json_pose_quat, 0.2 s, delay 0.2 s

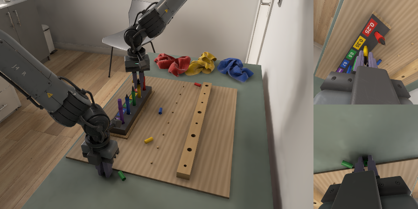R 88 -337 814, 1 0 -100, -100 0 -1, 15. L 62 41 906, 0 0 -100, 90 43 0, 14. Base. Camera 397 -755 1426, -25 77 -59, 95 30 -1
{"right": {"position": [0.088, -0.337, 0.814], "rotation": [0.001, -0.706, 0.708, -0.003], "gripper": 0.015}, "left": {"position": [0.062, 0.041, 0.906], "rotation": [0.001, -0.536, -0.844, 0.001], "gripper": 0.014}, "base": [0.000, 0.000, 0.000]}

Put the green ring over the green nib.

{"right": {"position": [0.088, -0.337, 0.817], "gripper": 0.000}, "left": {"rotation": [0.000, -0.520, -0.854, 0.001], "gripper": 0.000}}
